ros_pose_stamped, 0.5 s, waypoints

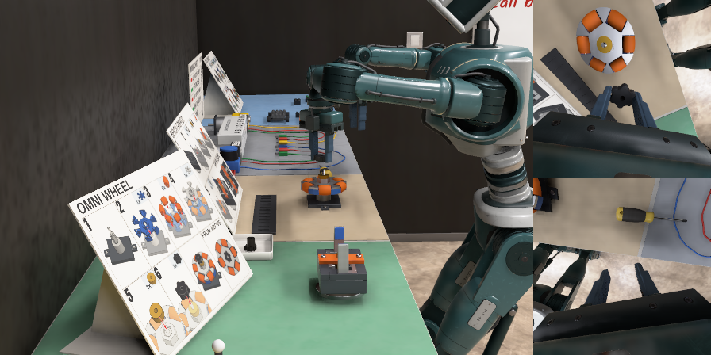R 340 -366 1020, 0 0 -100, 49 -87 -1, 44. L 420 -11 1000, -1 0 -100, -81 59 1, 37. Base. Camera 258 1963 1454, 15 -96 -25, -99 -15 -2
right_pose: {position: {x: 0.3402, y: -0.3656, z: 1.0200}, orientation: {x: -0.968, y: -0.252, z: 0.001, w: 0.002}}
right_gripper: {position: 0.0439}
left_pose: {position: {x: 0.4199, y: -0.0111, z: 1.0002}, orientation: {x: 0.454, y: -0.891, z: -0.004, w: 0.006}}
left_gripper: {position: 0.0368}
base: {forward: 0.0000, left: 0.0000, turn_left: 0.000}

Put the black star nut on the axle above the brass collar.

right_pose: {position: {x: 0.3398, y: -0.3654, z: 1.0202}, orientation: {x: -0.968, y: -0.252, z: 0.001, w: 0.003}}
left_pose: {position: {x: 0.4153, y: -0.0961, z: 0.9755}, orientation: {x: 0.554, y: -0.832, z: 0.002, w: 0.005}}
left_gripper: {position: 0.0267}
base: {forward: -0.0001, left: 0.0002, turn_left: 0.000}
